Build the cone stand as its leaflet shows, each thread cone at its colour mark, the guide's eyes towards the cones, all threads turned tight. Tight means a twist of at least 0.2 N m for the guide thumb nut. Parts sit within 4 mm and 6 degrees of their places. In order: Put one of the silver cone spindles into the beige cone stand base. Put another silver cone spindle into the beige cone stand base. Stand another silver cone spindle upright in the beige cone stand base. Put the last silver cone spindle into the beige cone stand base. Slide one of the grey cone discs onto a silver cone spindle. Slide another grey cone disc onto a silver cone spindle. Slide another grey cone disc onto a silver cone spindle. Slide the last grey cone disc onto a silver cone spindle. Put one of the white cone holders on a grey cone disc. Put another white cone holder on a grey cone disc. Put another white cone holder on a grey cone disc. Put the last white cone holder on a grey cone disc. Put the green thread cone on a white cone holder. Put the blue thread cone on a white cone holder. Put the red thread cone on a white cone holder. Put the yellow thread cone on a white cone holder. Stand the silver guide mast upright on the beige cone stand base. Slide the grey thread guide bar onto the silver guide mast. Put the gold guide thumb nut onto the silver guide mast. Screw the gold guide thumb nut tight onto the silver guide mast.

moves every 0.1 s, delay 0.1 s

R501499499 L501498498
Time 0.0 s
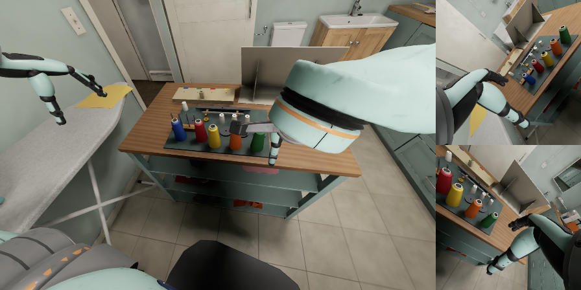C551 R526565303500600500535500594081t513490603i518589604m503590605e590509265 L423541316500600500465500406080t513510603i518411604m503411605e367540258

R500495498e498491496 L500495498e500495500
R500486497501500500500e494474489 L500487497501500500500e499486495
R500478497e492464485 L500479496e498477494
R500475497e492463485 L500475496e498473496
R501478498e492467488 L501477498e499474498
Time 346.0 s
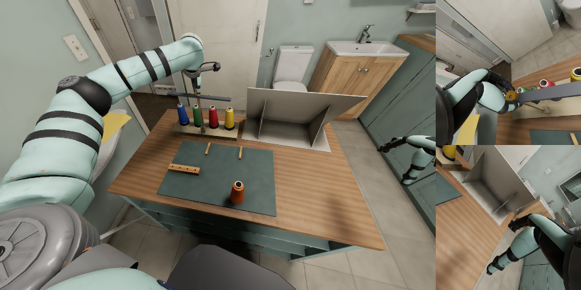C548 R605580303500600500521500598081t513490603i518589604m503590605e626524211 L473575394499600500508500400018t514476604i520446605m505445605e416541323

L499499499500552499500
L499498499500552499500
L499498499500552499500
L499499499500552499500
L500498499500551499500t499492498i500503499m500505498
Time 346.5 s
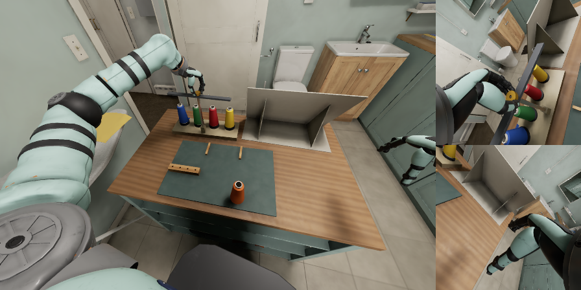C548 R605580303500600500521500598081t513490603i518589604m503590605e626524211 L473575394499600500421499439018t514476604i520446605m505445605e416548323

L501498499500542499500t500497500i500501500m500502500
L501499499500530500500t500501500i500499500m500499500
L501498498500507500500t500501500
L500498497499484500500t499501500i500498500m500498500
L498499498499466500500t499502500i500497500m500497500
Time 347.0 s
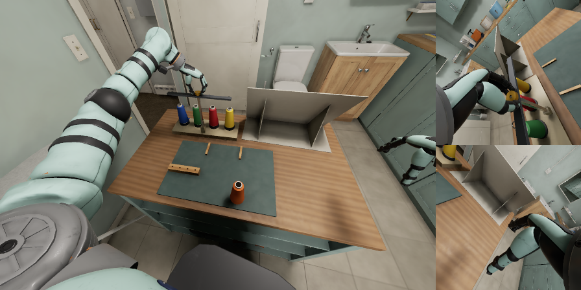C548 R604580303500600500521500598081t513490603i518589604m503590605e626524211 L473575394500600500402500482021t514478604i520444605m505444605e424548325

L498499498500454500500t500504500i500496500m500496500
L500499498500449500500m500496500
L501498498500448499500t500503500i500497500
L501498499501449499500t499502500
L501499499501449500500
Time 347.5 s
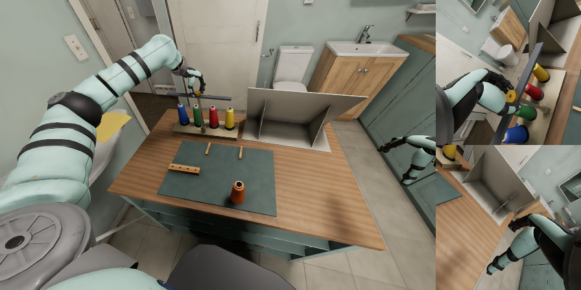C548 R605580303500600500521500598081t513490603i518589604m503590605e627524211 L473575394499600499453499412030t514482604i520440605m505439605e412543321

L500498499500448500500
L500498499500448500500e532485511
L500498499500448500500
L500497499500449501500t500498500i500501500m500503500
L500497499500458501500t500495500i500504500m500505500
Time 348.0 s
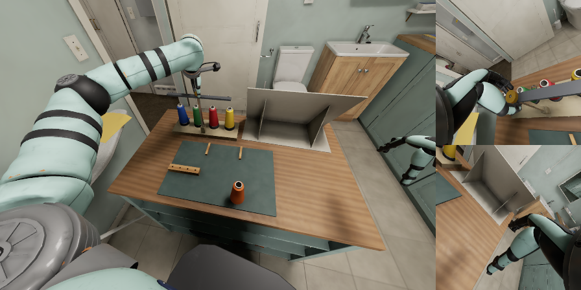C548 R605580303500600500521500598081t513490603i518589604m503590605e626524211 L473576395501600500548499413031t513483604i520439605m505439605e428536326

L500497499500470501500m500505500
L499498498500484501500t500495500i500504500m500504500
L499498498t500499500i500499500m500501500
Lt500495499i500502500m500503499
L499499499500502500500t500492498i500503499m500505498
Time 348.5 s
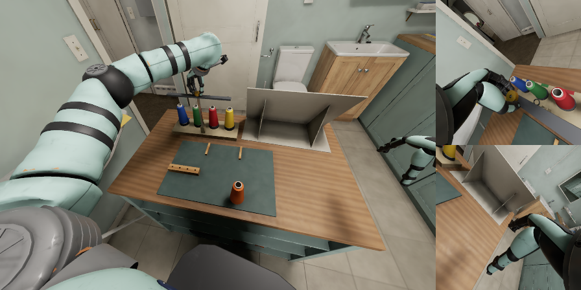C548 R605580303500600500521500598081t513490603i518589604m503590605e626524211 L473575395500600500577500437022t513478605i520442605m505443606e436535327

L499499499500510500500t500496499i500502500m500503499
L499499498500520500500t500495499i500502500m500504499
L499499498499534500500t500494499m500505499
L499499499499545500500t500493498i499504499
L499499499500550499500t500492498i499505499
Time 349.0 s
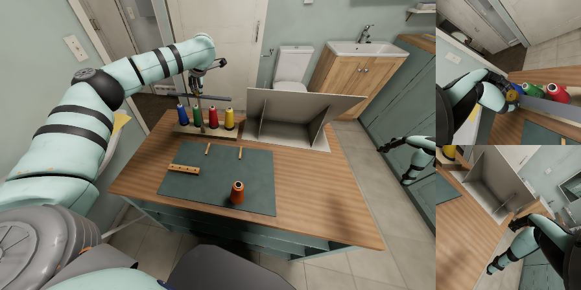C548 R605580303500600500521500598081t513490603i518589604m503590605e626524211 L473575394499600499546500411019t514476604i520443605m505446605e424538325

L499499499500552499500t500491497m500504498
L499498499500553499500t500490497i499506498m500505498
L499498499500552499500
L499498499500552499500
L500498499500552499500
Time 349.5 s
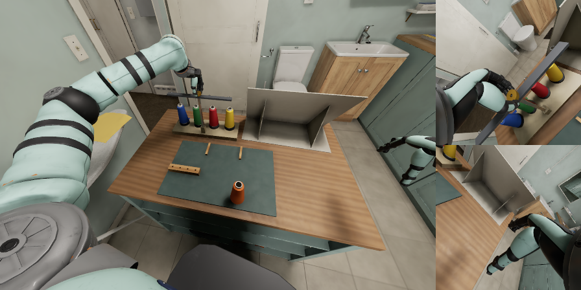C548 R605580303500600500521500598081t513490603i518589604m503590605e626524211 L473575394499600500450499413018t514476604i519444605m505446605e412545321

L500498499500552499500
L500498499500550499500t500492498i500504499m500503499
L501498499500542499500t500497500i500502500m500501500
L501498498500531500500t500501500i500499500m500499500
L501498497500517501500t500501500m500499500
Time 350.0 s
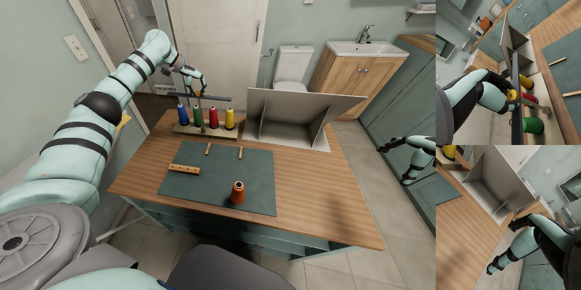C548 R605580303500600500521500598081t513490603i518589604m503590605e626524211 L473576395501600500401501484019t514477604i520443605m505446605e429547326

Lt500501500i500498500m500498500
Lt500502500i500497500m500497500
Lt500503500i500496500m500496500
L499499498500500500500i500498500m500496500
Lt499503500m500496500
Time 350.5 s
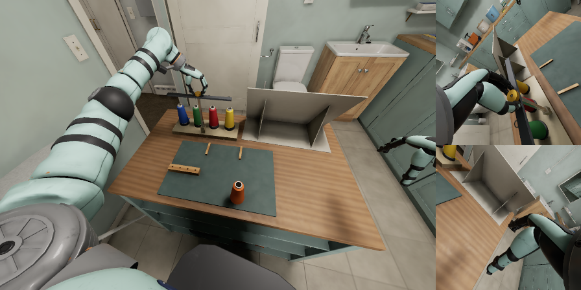C548 R605580303500600500521500598081t513490603i518589604m503590605e626524211 L473575395500600500400500494026t514480604i520439605m505442605e431546327

hold
L499498498500499500500t499502500i500499500
L499498498500490500500
L499499498500478500500
L499499497500465500500
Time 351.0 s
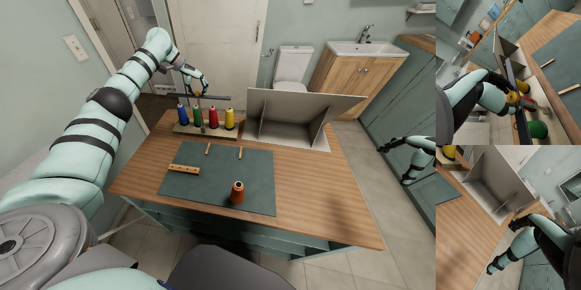C548 R605580303500600500521500598081t513490603i518589604m503590605e626524211 L473575394499600500402499482031t513483604i520438605m505439605e424548325

L499498497500454500500e462496486
L500498498500449499500
L501499499501448499500
L501499499501448499500
L501498499500448499500
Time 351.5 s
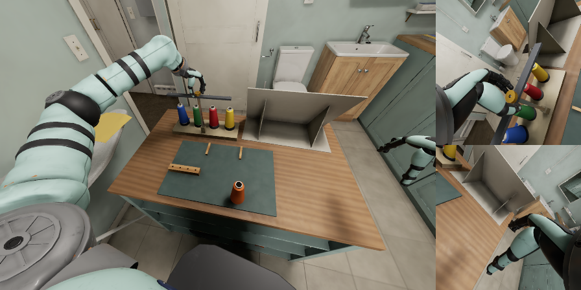C548 R605580303500600500521500598081t513490603i518589604m503590605e627524211 L473576394499600499453499412032t513483604i520438605m505439605e412542321

L500498499500448500500
L499498499501448501500
L500497499501448501500
L500497499500449501500t500498500i500501500m500502500
L500497499500458501500t500495500i500504500m500505500
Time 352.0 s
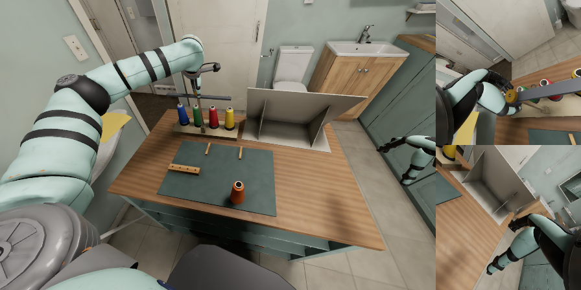C548 R605580303500600500521500598081t513490603i518589604m503590605e626524211 L473576394501600500549499413032t513483604i520438605m505439605e428536326

L500497499500469501500m500502500
L499497498500483501500t500496500i500504500m500500499
L499498497500496501500t500497500i500504500m500500499
Li501500500m500504499
L498498497499503500500t500494498i500502499m500506499
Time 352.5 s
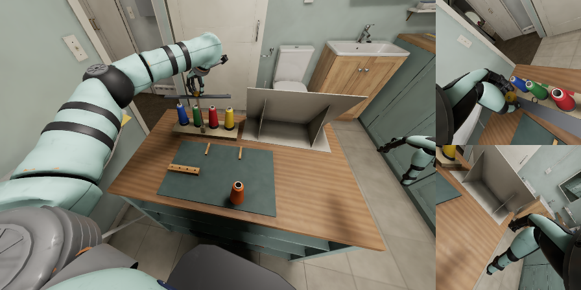C548 R604580303500600500521500598081t513490603i518589604m503590605e626524210 L473575394500600501578500438023t513477604i520444605m506439605e436535327

L499499498499510500500t501489497i499504499m499508498
L500499500500520500500
L500499499500533500500e471505495
L498499498500545500500t500492498i500504499m500506499
L498499498500551499500t498492498
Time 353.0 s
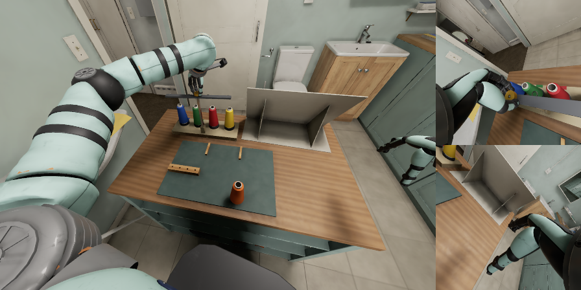C548 R605581303500600500521500598081t513490603i518589604m503590605e626524211 L473576394499600500547500412017t515474604i519445605m505443604e423537324

L498499499499553499500i500505499
L498499499500553500500
L499499499500552499500
L499499500500552499500
L499499500500552499500
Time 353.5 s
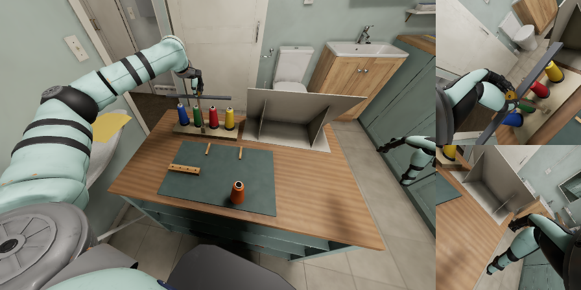C548 R605581303500600500521500598081t513490603i518589604m503590605e626524211 L473576394499600500451499413017t514474604i520446605m505443605e412544321

L499499499499552499500
L499499499499551499500t498492498i499502500
L500499499500543499500t499497500i500501500m500502500
L501499499500530499500t500501500i500499500m500499500
L501499498500507500500t500501500
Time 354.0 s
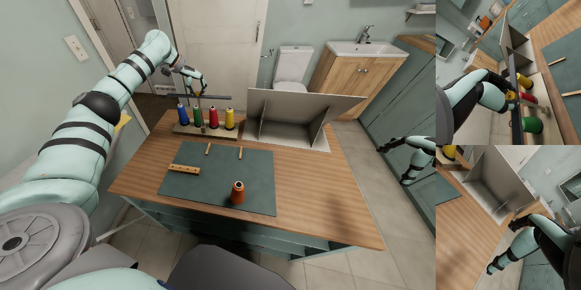C548 R605581303500600500521500598081t513490603i518589604m503590605e626524211 L473576394500600500401500483018t514475604i520446605m505443605e428547326

L501499497500485500500t500502500i500498500m500498500
L499498498500466500500t500502500i500497500m500497500
L498498498500454500500t500504500i500496500m500496500
L499498498500449500500e473486488
L501499498500448499500t499504500i500497500m500499500
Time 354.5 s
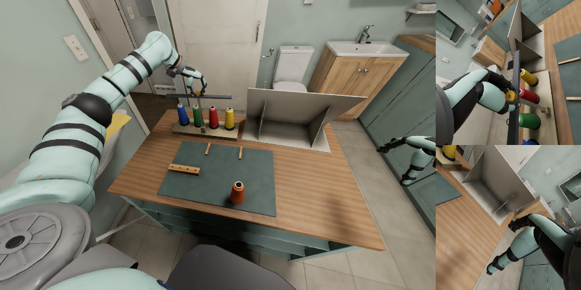C548 R605580303500600500521500598081t513490603i518589604m503590605e627524211 L473576394499600500422499437026t514479604i520442605m505439605e413545321

L501499499500448499500
L501498499500448499500t499502500
L500498499500448500500i500499500m501500500
L500498499500448500500t499501500
L500498499500447501500
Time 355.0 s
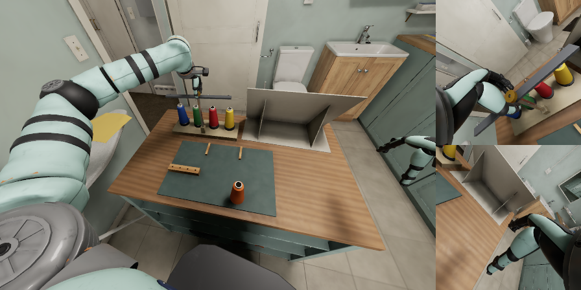C548 R605581303500600500521500598081t513490603i518589604m503590605e626524211 L473576394501600499511499401031t513482604i520439605m505438605e419537323

L500498499500449501500t500498500i500502500m500502500
L500497499501458501500t500495500i500504500m500505500
L500497499500469502500i500504500m500505500
L500498498499484501500t500496500i500504500m500500499
Lt500499500i500499500m499503499
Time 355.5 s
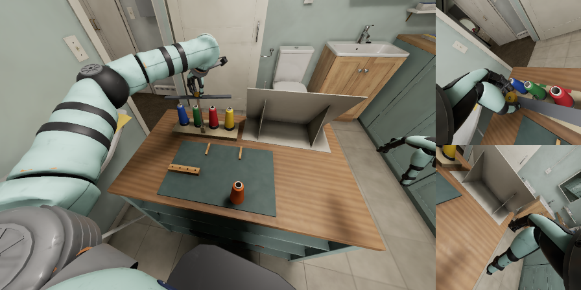C548 R605581303500600500521500598081t513490603i518589604m503590605e626524211 L473576395500600500577500436025t513479604i520443605m506439606e436534327

Lt500495499i500501500m499506498
L498498497500502500500t501491498i499503499m499508498
L499498497499510500500t501490497i499504499m499509497
L499498497499520500500
L499499497499534500500t500494498i500503499m499507498
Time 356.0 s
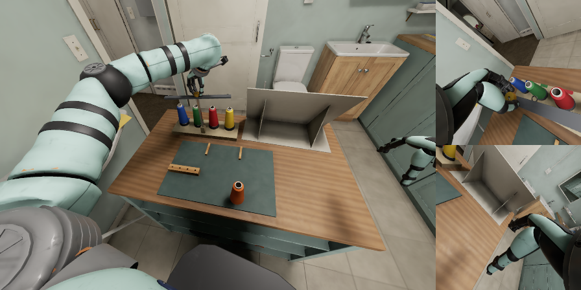C548 R605581303500600500521500598081t513490603i518589604m503590605e626524211 L473576394500600500571500429017t514473603i519445604m506441605e432535326

L499499498499546500500t499493498
L498498499499551500500i500502500m500507499
L498498498499552499500t497494498e468509490
L498498499500553499500t497493498i500501500
L498499499500553499500i500502500m500506498
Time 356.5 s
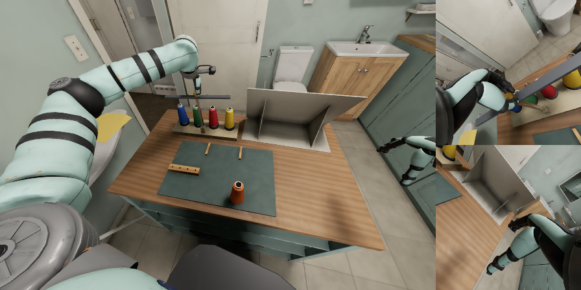C548 R605581303500600500521500598081t513490603i518589604m503590605e626524211 L473576394499600499489499401013t516472603i519448604m506444605e413540321

L497499500500553499500
L498498501500552499500t496492498m500507498
L498498501500552499500t496493498
L499498500499552499500t497495499m500505499
L499499499500543499500t499498499m500502499
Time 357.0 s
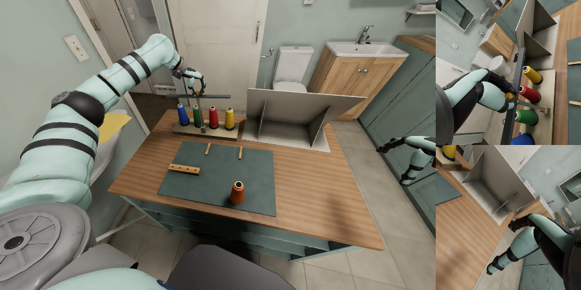C548 R605581303500600500521500598081t513490603i518589604m503590605e626524211 L473576394499600500411499455012t515472604i519450604m506444606e420547324

L500499499500532499500t500500499i500499500m500499500
L501499499500518500500t500501500i500498500m500498500
L501499498500506500500t499501500i500497500m500498500
Lt497502500i500497500m500497500
Lt497505500i500494501m500495500
